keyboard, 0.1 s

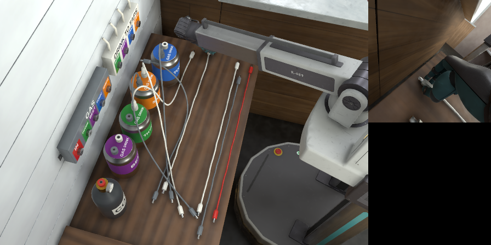R 125 1377 1168, 6 99 13, 100 -6 -2, 11, tips 15 31 122, 23 59 122, 5 56 123, -8 29 66, -17 31 57. Base. Camera 2155, 0 87 49, 100 0 0

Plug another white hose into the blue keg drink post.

> a1 r16 s3 i1 j1 x11
